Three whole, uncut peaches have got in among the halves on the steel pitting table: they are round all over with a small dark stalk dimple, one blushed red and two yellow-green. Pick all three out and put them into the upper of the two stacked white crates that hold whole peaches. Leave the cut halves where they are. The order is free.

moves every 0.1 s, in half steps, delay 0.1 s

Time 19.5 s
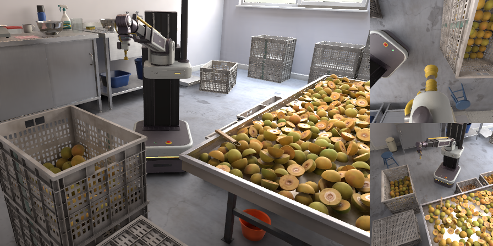C523 R425579644504599490458492409040e429539672

hold
R515504501499490502500
R538510503495472503500
R567516507492452508500
R591522510490434511500
R608526512487422513500
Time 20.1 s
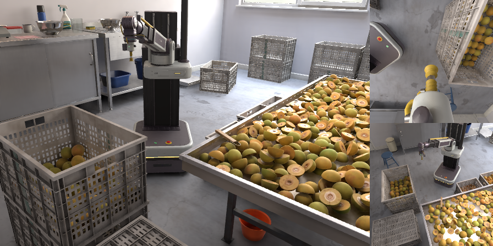C523 R437582645503599486488486402040e440542676

R611528511487418513500
R614528512485416514500
R615530510485414514500
R616528512485416516500
R613528510483416516500
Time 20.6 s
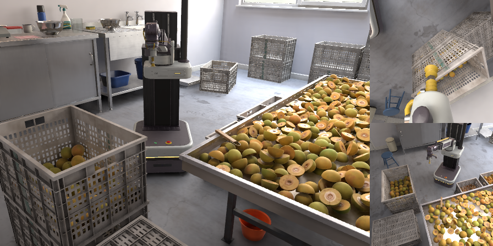C523 R466589648504597476558478422040e464550684

R616530512483416516500
R616530512484416518500
R616528512482416519500
R613528510482418519500
R616528512480418519500
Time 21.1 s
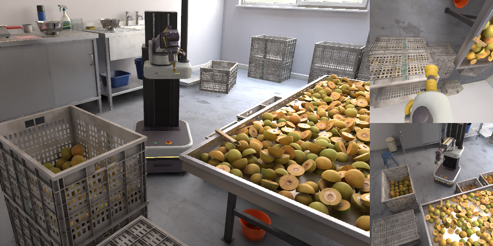C523 R495597652510593466598484485040e485558692

R615528510480420519500
R614530512478420520500
R616530512476420522500
R616528512476422522500
R615526510474424520500
